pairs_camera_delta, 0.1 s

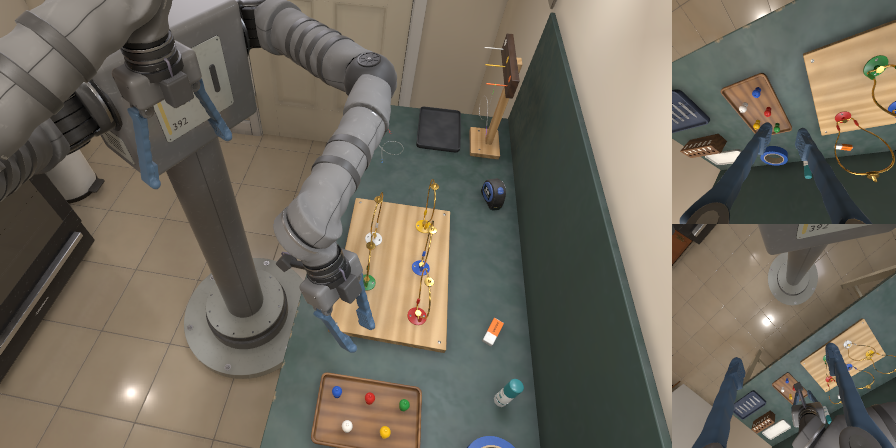R -230 -109 655, 0 61 79, 65 -60 47, 124. L 37 192 747, 31 76 57, 63 -61 47, 38. Camera 863, 0 -61 -79

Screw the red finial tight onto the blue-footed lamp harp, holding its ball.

R: position x=+0 y=+0 z=+0 rotation rx=+0.1 ry=+0.0 rz=+0.0 | L: position x=+10 y=+64 z=+4 rotation rx=-2.5 ry=+2.0 rz=-1.5 grip=-3
